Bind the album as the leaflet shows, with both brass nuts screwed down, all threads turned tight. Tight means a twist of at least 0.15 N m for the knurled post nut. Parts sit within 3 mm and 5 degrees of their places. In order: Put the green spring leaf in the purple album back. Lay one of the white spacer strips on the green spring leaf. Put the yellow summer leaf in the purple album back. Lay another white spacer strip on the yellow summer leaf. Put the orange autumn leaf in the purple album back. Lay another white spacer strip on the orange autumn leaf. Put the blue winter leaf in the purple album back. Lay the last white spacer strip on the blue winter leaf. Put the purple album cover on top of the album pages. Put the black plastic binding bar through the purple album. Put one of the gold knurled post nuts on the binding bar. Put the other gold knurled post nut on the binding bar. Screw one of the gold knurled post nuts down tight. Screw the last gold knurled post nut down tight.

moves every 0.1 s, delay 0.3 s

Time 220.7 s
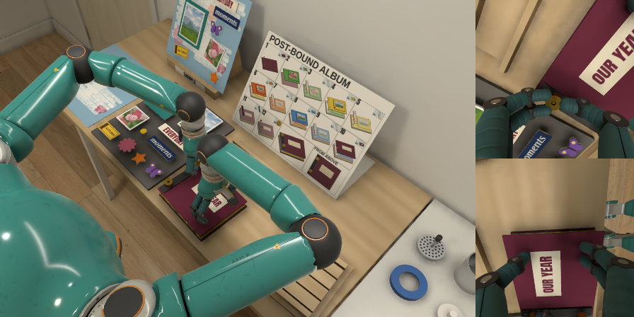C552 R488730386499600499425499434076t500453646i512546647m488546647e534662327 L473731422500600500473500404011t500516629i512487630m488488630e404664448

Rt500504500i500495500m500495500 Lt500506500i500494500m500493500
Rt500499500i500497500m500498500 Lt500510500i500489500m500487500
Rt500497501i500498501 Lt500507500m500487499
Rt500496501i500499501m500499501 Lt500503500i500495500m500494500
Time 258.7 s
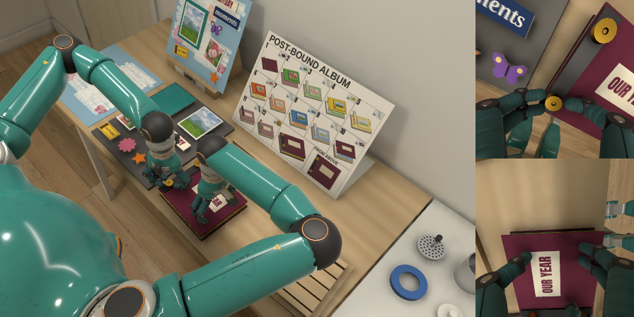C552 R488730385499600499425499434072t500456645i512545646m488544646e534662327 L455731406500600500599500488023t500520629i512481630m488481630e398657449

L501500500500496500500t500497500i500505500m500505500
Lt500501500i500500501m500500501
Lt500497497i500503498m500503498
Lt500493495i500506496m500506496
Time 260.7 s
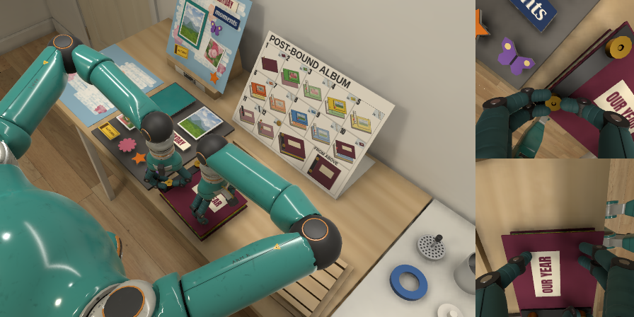C552 R488730385499600499425499434072t500456645i512545646m488544646e534662327 L455732406500600501598500478011t500516629i512487630m488488630e398658449

L501499500500535500500
L501499500500527500500
L501500501500518500500
L501500501500514500500
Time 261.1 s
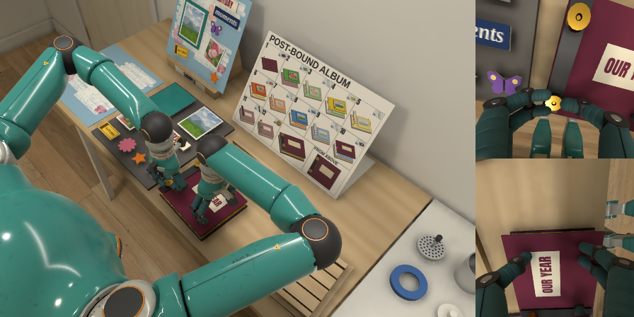C552 R488730385499600499425499434072t500456645i512545646m488544646e534662327 L455731405500600501576501435011t500516629i512487630m488489630e398658449

L502499501499512500500t500482488i500519488m500512492
L502499501499512500500
L502499501500514499500
L502499501500522499500
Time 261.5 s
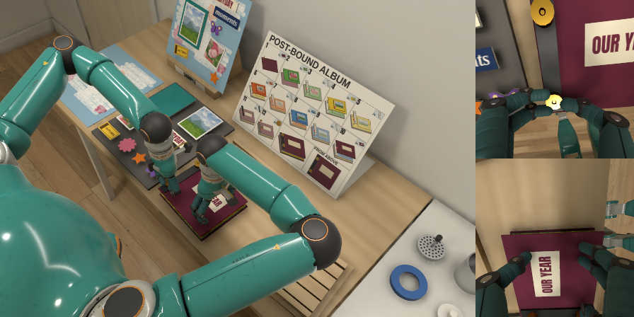C552 R488730385499600499425499434072t500456645i512545646m488544646e534662327 L455732405500600501549501413010t500515629i512486631m488491630e397658450

L502499500500530500500i500520488m500509494e500498500
L502499500500524500500
L502499500499515500500
L502499500499510500500
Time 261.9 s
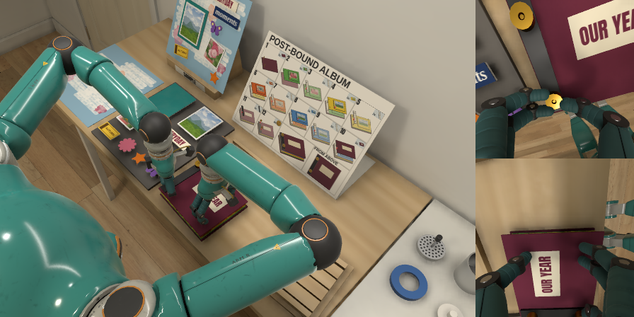C552 R488730385499600499424499434072t500455645i512545646m488544646e534662327 L455732405501600501529501404009t500515629i512485631m488493629e397659450

L501500500500498500500
hold
hold
hold
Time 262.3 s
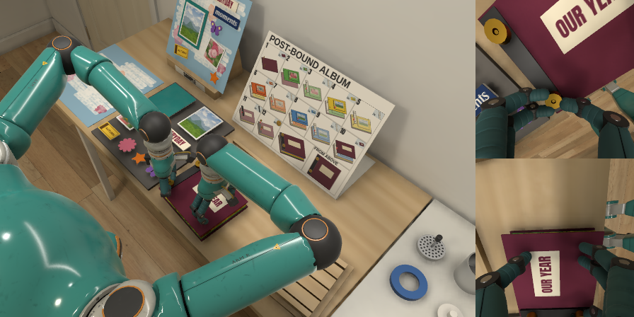C552 R488730385499600499424499435072t500455645i512545646m488544646e534662327 L454732406501600500503500400009t500515629i512485631m488493629e397659450

hold
L501500500500506501500t500483489i500521487
L502500499499513501500
L502499499499515501500
L502499499500515500500
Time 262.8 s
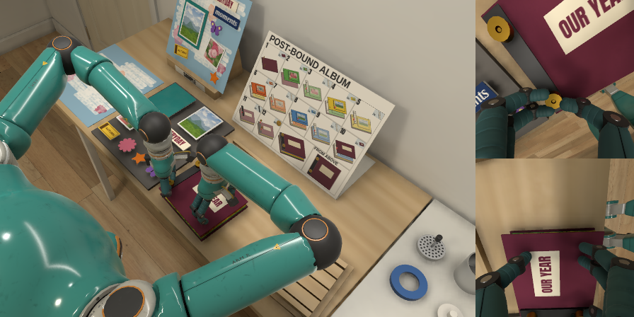C552 R488730385499600499424499435072t500455645i512545646m488544646e534662327 L454732406501600501508501400009t500515629i512485631m488493629e397659450

L502500499500515500500
L503499499499515500500i500522486m500507495
L503499499499515500500t500484490i500523486m500505497
R501508500 L503499498500514500500
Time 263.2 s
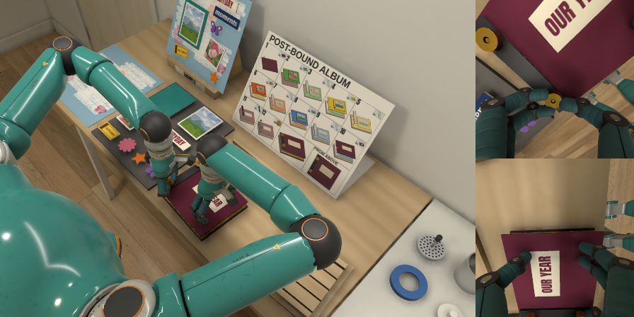C552 R488730385500600499424499434072t500455645i512545646m488544646e534662327 L454732406500600501485501401008t500514628i512484631m488494629e397659450

L503499498500508500500
hold
Li500524485m500503498
L503499498500501501500
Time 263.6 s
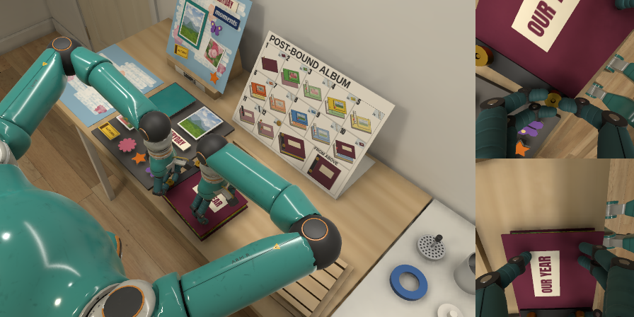C552 R489730385500600499425499434072t500455645i512545646m488544646e534662327 L454732406500600500466500406006t500513628i512484631m488496628e396660450

hold
hold
L503500498500506500500
L503500498500512500500e504497498
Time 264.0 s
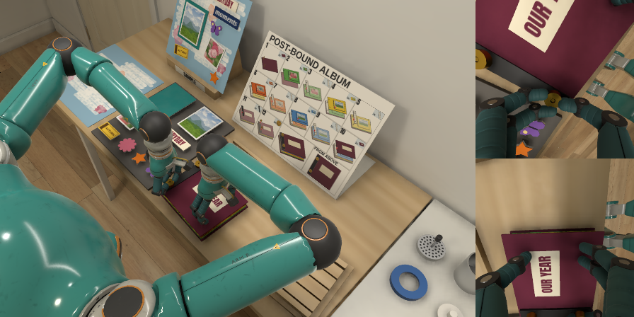C552 R489730385500600499425499434072t500455645i512545646m488544646e534662327 L454732406500600500465500406006t500513628i512484631m488496628e397660450

L503499498499514500500
L503499498499513500500i500525484m500502498
L503499498500508500500
hold
